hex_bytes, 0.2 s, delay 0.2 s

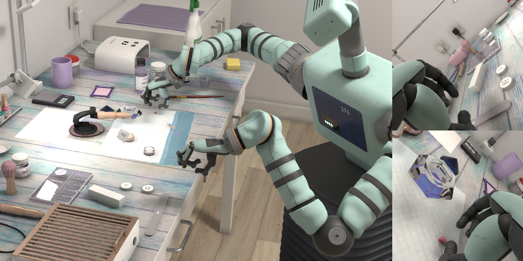R -91 836 1775, -3 100 1, -94 -3 35, 12, tips 14 22 90, 14 57 92, 6 37 62. L 17 769 1285, -42 91 -4, 90 42 9, 12, tips 14 -22 90, 15 -57 91, 5 -36 63. Camera 855, 2 46 89, 100 -4 0

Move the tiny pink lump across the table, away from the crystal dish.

8047FF874800800800EC57FF83B7F67FA7C5806800800800800800800800800800D93800800800800800800800800800
